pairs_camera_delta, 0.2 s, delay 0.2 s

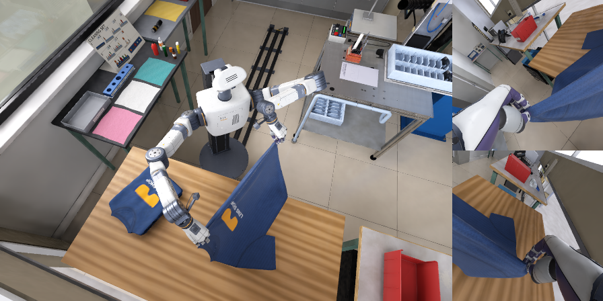R -106 375 1034, 1 48 88, 79 54 -30, 0, tips 9 52 119, 18 57 125, 4 63 127, -12 53 122, -28 55 109. L 270 -52 1262, 1 47 88, -79 -54 30, 0, tips 13 -52 119, 19 -60 126, 3 -57 124, -12 -52 122, -28 -54 109. Base. Camera 1333, -1 -48 -88

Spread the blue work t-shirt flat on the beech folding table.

R: position x=+0 y=-18 z=-33 thumb thumb_x=+11 thumb_y=+24 thumb_z=-14 index index_x=+2 index_y=-20 index_z=-9 middle middle_x=+1 middle_y=-15 middle_z=-7 ring ring_x=+0 ring_y=+0 ring_z=+0 little little_x=+0 little_y=+0 little_z=+0 | L: position x=+0 y=-18 z=-33 thumb thumb_x=+7 thumb_y=-24 thumb_z=-15 index index_x=+1 index_y=+25 index_z=-11 middle middle_x=+1 middle_y=+9 middle_z=-4 ring ring_x=+0 ring_y=+0 ring_z=+0 little little_x=+0 little_y=+0 little_z=+0 | base forward=+0 left=+0 turn_left=+0.0
